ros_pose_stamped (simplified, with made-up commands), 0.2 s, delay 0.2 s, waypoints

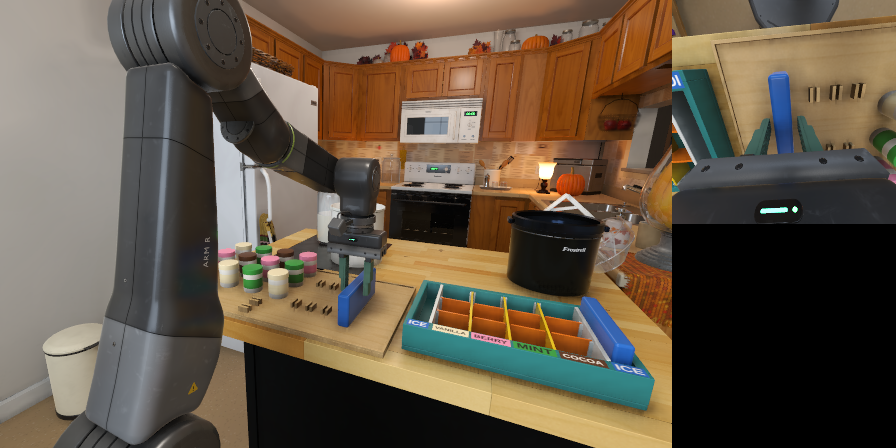R 464 158 65, 0 0 -100, -52 85 0, 38. Base. Camera 66 -331 337, 56 80 -22, 82 -57 2
pose: {position: {x: 0.4638, y: 0.1578, z: 0.0649}, orientation: {x: 0.270, y: -0.963, z: -0.002, w: 0.001}}
gripper: {position: 0.0377}
base: {forward: 0.0000, left: 0.0000, turn_left: 0.000}

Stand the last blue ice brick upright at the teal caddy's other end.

pose: {position: {x: 0.4638, y: 0.1582, z: 0.0657}, orientation: {x: 0.267, y: -0.964, z: -0.001, w: 0.001}}
gripper: {position: 0.0157}
base: {forward: 0.0000, left: -0.0001, turn_left: 0.000}
